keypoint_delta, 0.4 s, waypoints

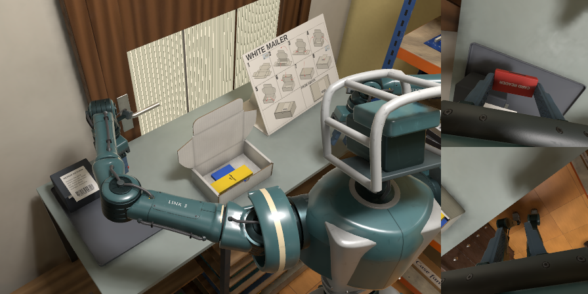R 372 922 929, -20 98 -5, 95 20 24, 35. L -306 951 858, 0 100 2, 72 1 -69, 69. Base. Camera 1059, 0 72 70, 100 -1 0

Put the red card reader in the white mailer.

R500500500 L630499408496500500505502497 B500500500
